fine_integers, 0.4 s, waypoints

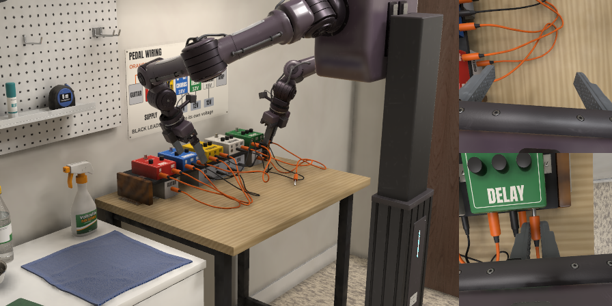R 548 -264 99, 34 -1 -94, -1 -100 1, 13. L 442 267 184, -10 -46 -88, -98 21 0, 110. Base. Camera -835 1639 741, 61 -74 -28, -77 -64 1
54793,-26356,9865,30856,-97,5421,1273,44209,26743,18363,17136,-21185,4309,10977,0,0,0

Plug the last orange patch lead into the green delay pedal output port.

56976,-26419,9973,30807,-256,5761,16,44498,26724,18228,17176,-21136,4293,10977,-8,1,2
